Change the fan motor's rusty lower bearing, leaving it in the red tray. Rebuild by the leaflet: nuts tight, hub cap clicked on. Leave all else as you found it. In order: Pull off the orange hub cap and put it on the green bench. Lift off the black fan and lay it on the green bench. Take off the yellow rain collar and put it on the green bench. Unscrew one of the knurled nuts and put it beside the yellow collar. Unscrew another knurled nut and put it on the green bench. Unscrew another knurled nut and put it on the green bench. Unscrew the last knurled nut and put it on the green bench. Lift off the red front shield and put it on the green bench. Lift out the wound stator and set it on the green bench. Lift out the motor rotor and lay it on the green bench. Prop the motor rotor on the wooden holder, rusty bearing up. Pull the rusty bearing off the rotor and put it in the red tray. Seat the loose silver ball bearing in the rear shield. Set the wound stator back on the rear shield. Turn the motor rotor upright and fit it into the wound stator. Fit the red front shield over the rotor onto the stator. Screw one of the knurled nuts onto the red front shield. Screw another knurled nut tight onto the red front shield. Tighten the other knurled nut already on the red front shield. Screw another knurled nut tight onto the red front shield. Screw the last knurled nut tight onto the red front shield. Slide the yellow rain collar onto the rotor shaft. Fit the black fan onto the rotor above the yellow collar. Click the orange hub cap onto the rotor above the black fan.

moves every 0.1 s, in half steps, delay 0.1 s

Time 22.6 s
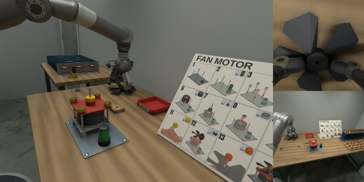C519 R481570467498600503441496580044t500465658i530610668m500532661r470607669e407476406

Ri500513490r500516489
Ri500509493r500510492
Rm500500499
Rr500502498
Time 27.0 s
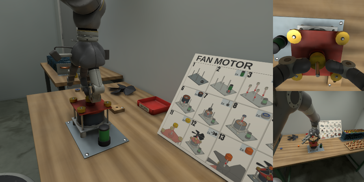C519 R464547368498600503441496580021t500476658i530624657m500520660r470622659e377436355

Rm500495500
Rt500500499i500500501m500499499r500502498
Rt500503499i500497503m500497498r500499500
Ri500494505r500497503
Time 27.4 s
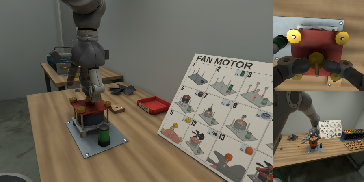C519 R464547368498600503441496580020t500474658i530623658m500518660r470619662e377436355

Rt500505499i500493506m500495498r500496503
Ri500492506m500494498r500496503
Rt500505498i500492506m500493497r500494504
Ri500492506r500492506
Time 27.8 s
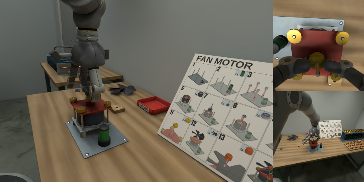C519 R464547368498600503441496580020t500475658i530614665m500518660r470614666e377436355

Ri500492505r500492505
R500498500i500492505r500492505
R500478500i500492505
R500456500i500492505r500493504
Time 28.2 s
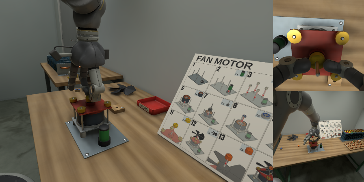C519 R464545368498600503441496580020t500475658i530606670m500518660r470606671e376435355

R500442500i500492505r500493503
R494442500
R466462506t500505498i500496502r500495502
R435490512r500495502
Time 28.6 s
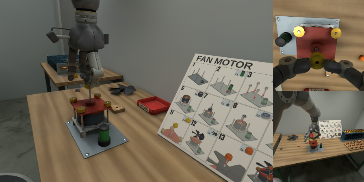C519 R459534369498600503441496580020t500475658i530598675m500518660r470598675e370431357

R419518513
R417540513i500498500
R419554513500500500500
R419558513
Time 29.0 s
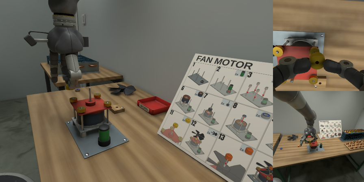C519 R443542371499600503441497580020t500475658i530595676m500518660r470595676e358425361

R421560513
R425564513
R429568513
R435570510
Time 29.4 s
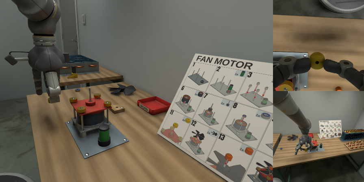C519 R424558375499600503441497580020t500475658i530595676m500518660r470594676e353423364

R448568507
R464564506e527510482
R482552503
R496538500
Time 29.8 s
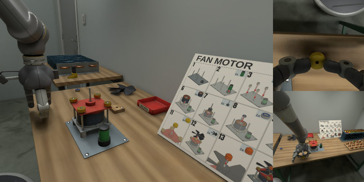C519 R418570376498600503441497580020t500475658i530595676m500518660r470594676e358425361

R500518500
R500504500t500504498i500499501m500494497
Rt500501499i500499500m500498499
Rt500499500m500501500
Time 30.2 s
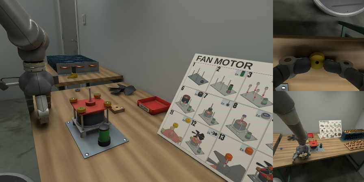C519 R418572376498600504441495580020t500475658i530596676m500518660r470595676e360426360

Rt500498500m500502500
R500502500t500496500m500504500
Rt500495500m500505500
Ri500514493m500508500r500511494
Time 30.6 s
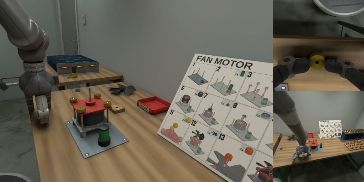C519 R418573376498600504441495580026t500472658i530596675m500522660r470595676e360426360

Ri500517491m500506500r500517491
Rt500499500i500526483r500527483
Ri500515490r500518488
Ri500510492r500513490
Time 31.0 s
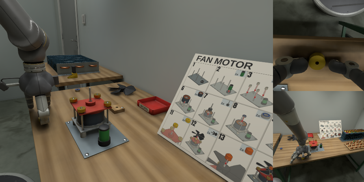C519 R418573376498600503441497580034t500470658i530620660m500527660r470620661e360426360

Ri500505496
hold
hold
R500476500
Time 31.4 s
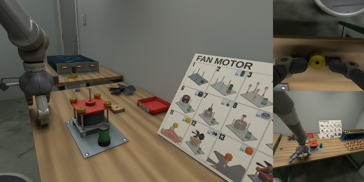C519 R418572376498600503441497580034t500470658i530624657m500527660r470624657e360425360

R500458500
R498468500
hold
hold
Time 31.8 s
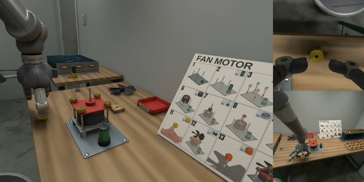C519 R417567376498600503441497580034t500470658i530624657m500527660r470624657e354423362

hold
hold
Rt500493508m500507507
Rt500476518m500527517
Rt500452520m500549519
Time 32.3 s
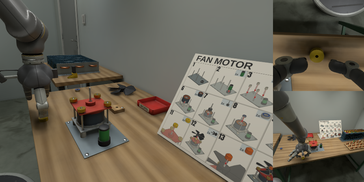C519 R418567376498600503441497580041t500467662i530624657m500531664r470624657e355423362

Rt500451512m500553510
Rt500459501m500537501
Rt500477497m500518498
Rm500506499
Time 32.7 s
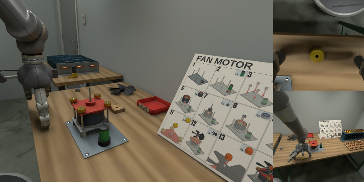C519 R418567376498600503441497580149t500415678i530624657m500587679r470624657e355423362

Rt500496499
R502496500500502500500t500503500m500496500
R512476499500512500500t500512500m500488500
R526452496500526500500
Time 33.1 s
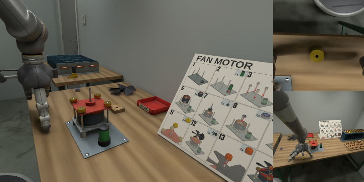C519 R418566376498600503442497581152t500410677i530624657m500588679r470624657e354423363

R544436491500544500500t500509499m500490499
R559430490500558500500t500507499m500490499
R567432488502566502500t500507499m500489499
R569436487502568502500t500507500m500488500
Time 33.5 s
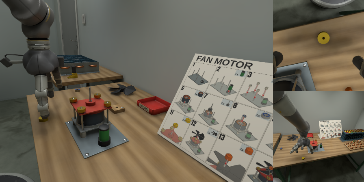C519 R429551374500600503476497597127t500422676i530624657m500573678r470624657e352422365

R575440487500566500500t500507499m500488500
R577448487500562500500t500507499m500487500
R565472488500546500500t500508499m500488500
R548494491500528500500t500508500m500488500
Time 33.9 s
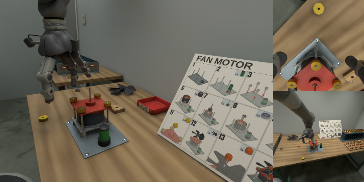C519 R445539371501600504525496597104t500430676i530624657m500558678r470624657e358424364

R524502496500514498500t500509500m500488500
Rt500509500m500488500
R500498500t500510500m500488500
Rt500510500m500488500
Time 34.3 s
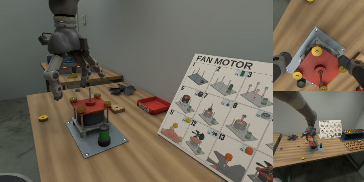C519 R450539370502600504534496594078t500441676i530624657m500542678r470624657e361425363

Rt500510500m500488500
Rt500511500m500488500
Rt500512500m500490500
Rt500512500m500495500
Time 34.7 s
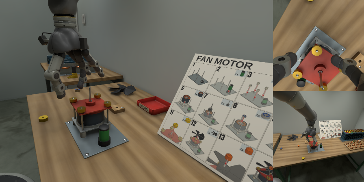C519 R450539370502600504534496594056t500451676i530624657m500530678r470624657e361425363

Rt500512500m500496500
Rt500512500m500498500
Rt500512500
Rt500501500m500498500
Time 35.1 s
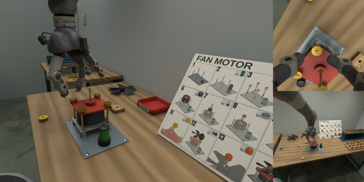C519 R450539370502600504533496594038t500464676i530624657m500525678r470624657e361425363

Rt500502499i500497503m500493498r500497502
Rt500505500i500501500m500500501r500501499
Rt500504499i500499501m500497499r500500501
Rt500501500i500501499m500504501r500502498
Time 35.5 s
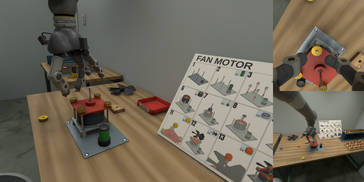C519 R450539370502600504533496594029t500470675i530624658m500522678r470624657e361425363

Rt500500501m500501500
Rt500503500i500501499m500497499r500498501
Rt500499500i500503497m500501500r500503497
R500508500t500505499i500501499m500494498r500504497
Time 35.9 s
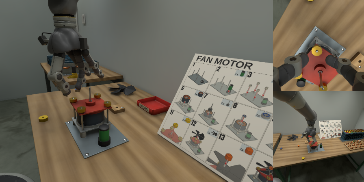C519 R450539370502600504533496594028t500471676i530621660m500522677r470619662e361425363

R500524500t500502500i500504496m500503501r500503497
R500538500m500503501r500505496
R500540500
R500530500i500505496
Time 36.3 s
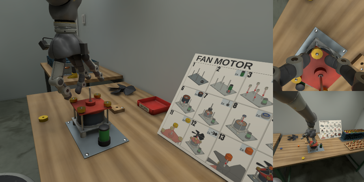C519 R450546370502600504534496594028t500473676i530621660m500524678r470624658e364427362

R500512500
R500502500t500504500i500503497m500495500
hold
Rt500504500m500495500
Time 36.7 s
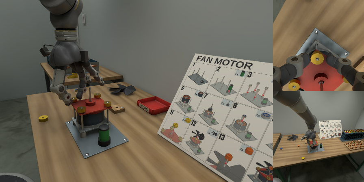C519 R450548370502600504533496594024t500474676i530625657m500521678r470624657e365427362

Rt500499500m500495500
Rm500495500
Rt500505499i500499501m500493498
Rt500521492i500495505m500473487r500496503
Rt500533485i500493506m500457474r500493506
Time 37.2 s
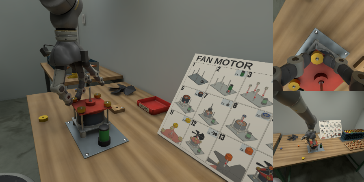C519 R450548370502600504533496594019t500475676i530624658m500517678r470624658e365427362

R500500500500490500500t500533484i500493506m500456472r500493506
R500498500500470500500i500492506r500492506
R500498500500456500500t500532485i500492506m500455472r500492506
R500498500500450500500t500535482i500492506m500451467r500492506e505504484
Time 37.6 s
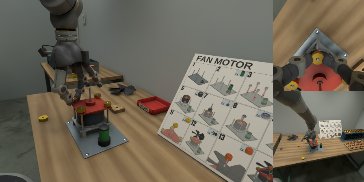C519 R450548370501600504519496598016t500477675i530616664m500517677r470615665e365428361

R500498500500460500500t500536481i500492505m500449465r500492505
R504498500500480500500i500492505r500492505
Rt500521491i500498502m500469484r500498501
Rt500502499i500504497m500497499r500505497
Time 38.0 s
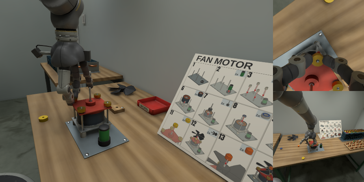C519 R449548370499600504497496600017t500477675i530606671m500517677r470606671e366428359

R506498500502496496500t500499500i500505496m500501500
Rt500497500i500504497m500502500
Rt500497500m500502500
hold
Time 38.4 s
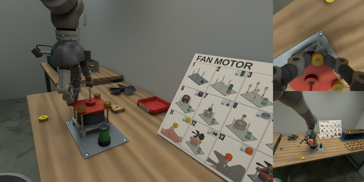C519 R449548370500600504496496600022t500474675i530611667m500520678r470611668e365428359

R504500500m500501500
hold
R512498499500510500500
R532496496500530500500t500501499
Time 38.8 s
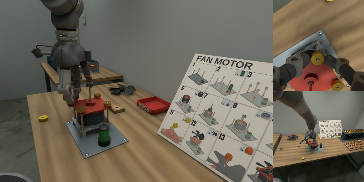C519 R451548370500600504502496600027t500470676i530612667m500521678r470611668e366428359

R537496486500534498500t500502499
R526498470500518498500
R512498467t500503499
R478502493i500502499m500502500r500503498
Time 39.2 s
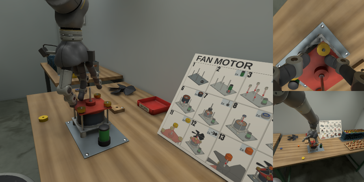C519 R455548365500600504515496599025t500473675i530612667m500521678r470611668e368430358

R447500515t500502501i500507495m500503500r500508494
R427500515t500501501i500508494r500508494
R441498516m500495498r500506495
R487494545
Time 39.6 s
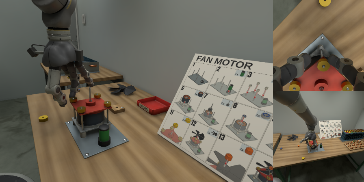C519 R443547369501600504515496599028t500474676i530620662m500525678r470619662e359425362

R526496554i500503497r500503497
R541498519t500499500i500504497r500504496
R553498486r500504497
R577502489t500503499
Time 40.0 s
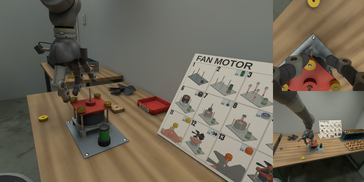C519 R450546372501600504515496599032t500469676i530623659m500524678r470623658e365427362

R559508488t500506499
R511506453i500501499
R472502444t500502500
R457502479i500501499
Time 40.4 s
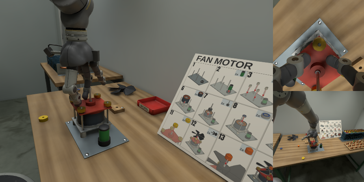C519 R455547365500600504515496599027t500474676i530624658m500524678r470624658e368430359

R447502514t500499500r500501499
R431502513m500499500
R443498516m500494499
R487494547e491496509
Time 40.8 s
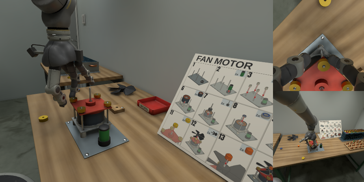C519 R443547369501600504515496599029t500473676i530624657m500525678r470625657e359425362

R526496556m500498500
R543498517
R553498486t500501500m500501500
R577500489
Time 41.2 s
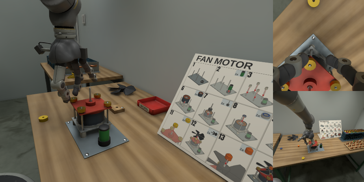C519 R450546372501600504516496599033t500468677i530624657m500524678r470625657e365428361

R559506488t500507499
R511506455t500505499
R474504444t500502500
R457502479
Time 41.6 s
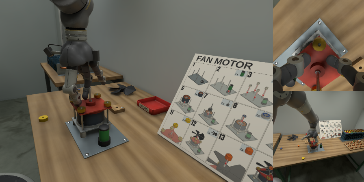C519 R454547365501600505515495599028t500474676i530624657m500525678r470625657e368430358

R447502514t500499500
R431500513m500498500
R443498516m500494499
R487494547m500495499
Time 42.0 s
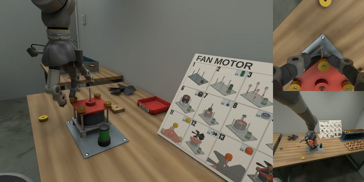C519 R443547368501600504515495599029t500473676i530624657m500526678r470625657e359425361

R528496556m500498500
R543498519
R553500486
R576502491t500504500
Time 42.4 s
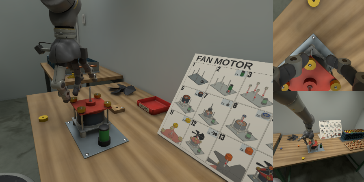C519 R452546372501600504515496599032t500468677i530624657m500524678r470625657e365428361

R559506488t500506499m500501500
R511506453t500505499
R474502442t500502500
R457500481
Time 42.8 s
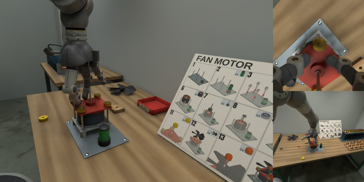C519 R455547365500600504515496599028t500474676i530624657m500525678r470625657e368430358

R447500514
R431502515
R443498516m500494499
R487496547t500499500m500495499
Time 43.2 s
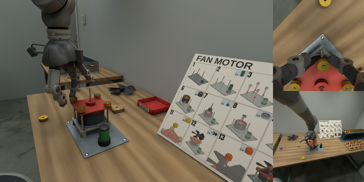C519 R443547368501600504515496599029t500474676i530624657m500526679r470625657e359425362

R526496554m500498500e522508503
R543498517e535516488
R553498486
R576502491t500504499
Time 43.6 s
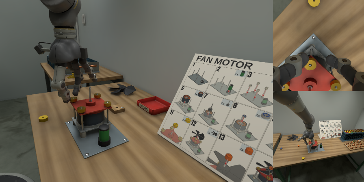C519 R452546372500600504515496599033t500468677i530624657m500524678r470625657e365428360

R559506488t500507498
R513504453
R474502444t500502500
R457500481
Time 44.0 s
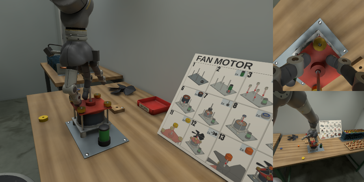C519 R454547365501600505515495599027t500474676i530624657m500524678r470625657e368430357

R447500514t500499500
R431502515m500499499
R436500500m500494498
R468500496m500495498
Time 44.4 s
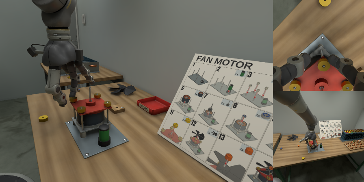C519 R442547367501600504515496599029t500473676i530624657m500525678r470625657e359425361

hold
R500500502m500500501
Rm500501500
hold
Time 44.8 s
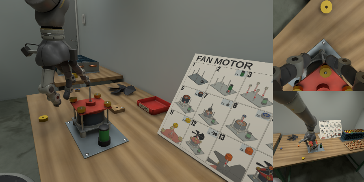C519 R441547367501600504515496599028t500473676i530624657m500524678r470625657e358425361

R502500504
R512498531
R524496561
R539498540
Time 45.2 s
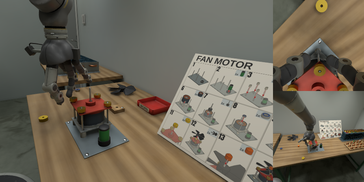C519 R444547374501600504515496599029t500473676i530624657m500525678r470625657e360425362

R548500497
R567498484
R574502495t500507499
R536504474t500508499
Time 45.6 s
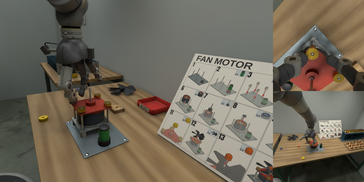C519 R457547373500600504515496599031t500471676i530624657m500525678r470625657e370430360

R490504439t500504499
R463502456t500501500
R452500501t500499500
R441500518
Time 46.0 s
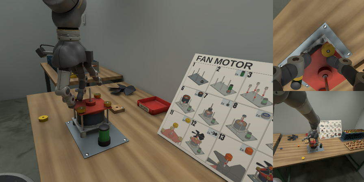C519 R452547366501600505515495599031t500474676i530624657m500528678r470625657e365428359

R428500509m500496499
R464496526m500494499
R510496559m500497500e509504507
R537500542m500499500e532514496
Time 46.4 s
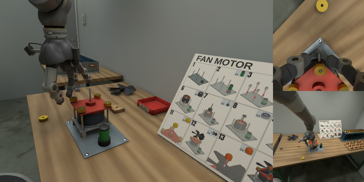C519 R444547374501600504515496599027t500474676i530624657m500524678r470625657e360425362

R548500497e539518485
R567498486
R576502495t500506499
R536504474t500507499
